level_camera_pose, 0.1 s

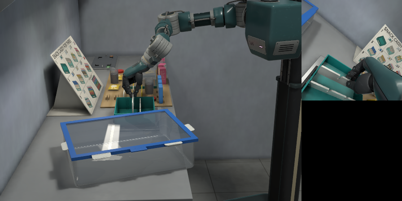R -81 529 1594, -4 100 7, -100 -4 8, 0, tips 15 39 125, 25 51 126, 6 54 126, -10 43 56, -22 42 51. Base. Camera 644, -1 33 94, 100 2 0
R480632648496600507400496508000t500500500i500500500m500500500r500500500l500500500 B500500500

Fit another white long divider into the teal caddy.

R480633648496600505400496508000t505522492i496488495m499490495
